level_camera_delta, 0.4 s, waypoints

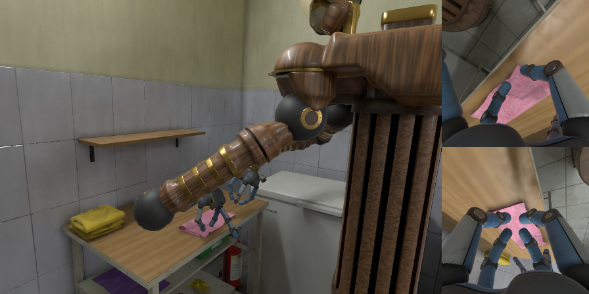R 97 500 1274, -42 91 -2, -22 -12 -97, 29, tips 0 -25 178, 23 0 177, 0 23 178, -23 0 177. L -44 533 1049, -7 100 5, -61 0 -79, 32, tips 0 26 179, 146 0 157, 0 -26 179, -146 0 157. Base. Camera 592, 0 17 98, 100 -3 0

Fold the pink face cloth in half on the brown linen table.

R507495509500491508505t500499500i503500501m500503501r496500501 L502510525503483504501t500500500i500500500m500499500r500500500 B500500500
